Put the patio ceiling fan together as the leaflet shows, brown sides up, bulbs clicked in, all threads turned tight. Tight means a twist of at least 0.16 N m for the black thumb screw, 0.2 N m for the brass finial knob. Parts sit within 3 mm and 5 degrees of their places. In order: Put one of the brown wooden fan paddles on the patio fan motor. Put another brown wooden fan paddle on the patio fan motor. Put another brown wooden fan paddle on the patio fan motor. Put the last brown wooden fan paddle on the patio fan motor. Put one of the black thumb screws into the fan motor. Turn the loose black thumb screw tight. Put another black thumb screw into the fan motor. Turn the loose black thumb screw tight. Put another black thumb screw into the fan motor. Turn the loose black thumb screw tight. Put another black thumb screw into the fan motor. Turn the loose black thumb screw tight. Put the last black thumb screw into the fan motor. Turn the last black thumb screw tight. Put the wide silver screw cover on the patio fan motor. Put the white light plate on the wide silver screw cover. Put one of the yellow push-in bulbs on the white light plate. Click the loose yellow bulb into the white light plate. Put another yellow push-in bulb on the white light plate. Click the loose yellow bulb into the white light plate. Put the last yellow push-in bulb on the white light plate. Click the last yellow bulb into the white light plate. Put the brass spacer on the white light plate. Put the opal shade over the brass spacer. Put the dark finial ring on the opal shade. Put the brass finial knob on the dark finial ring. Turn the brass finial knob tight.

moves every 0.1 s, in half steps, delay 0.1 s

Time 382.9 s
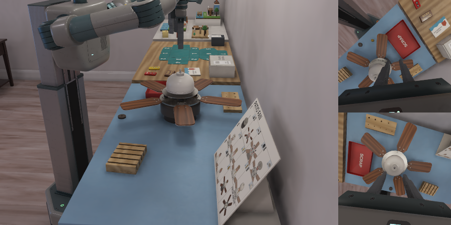C525 R517598644500600500500500400060e484545567 L511593697500600500559500581034e500532780

B498495508
B496489517
B493484527
B491479536
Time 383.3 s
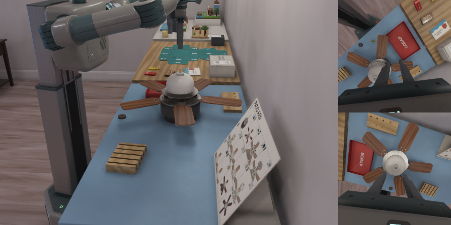C525 R516598646500600500504500400060e484545568 L507593699499600500556500583034e495532781

B490473544
B489468551
B487465558
B486461564
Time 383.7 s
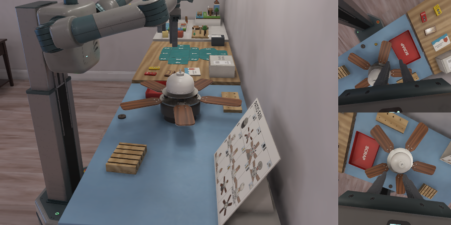C525 R508598654500600500518500402060e488545572 L492593705500600500543500590034e471532784

B486458570
B485455574
B484453577
B483451580
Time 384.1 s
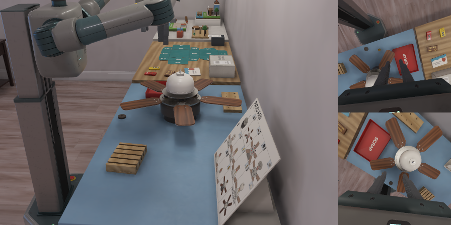C525 R495598664500600500538500408060e493545579 L469593710500600500523500597034e432532783

B484451581
B484451581
B484451580
B484453578
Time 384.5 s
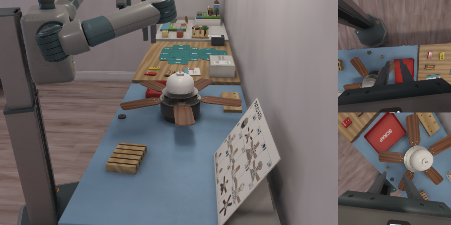C525 R478598671500600500560500420060e497545589 L441593709500600500498500600034e388532772

B484455575
B485457571
B486460566
B487464559
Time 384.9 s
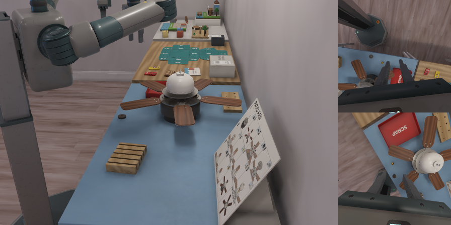C525 R461598674500600500576500435060e498545598 L416593703500600500476500597034e350532752

B488468552
B490473545
B492478538
B494483529
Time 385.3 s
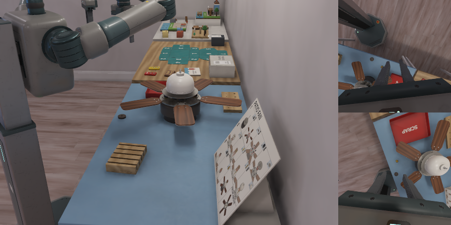C525 R449598674500600500585500448060e497545605 L401593696500600500461500592034e326533732

B495488520
B497494510
hold
hold
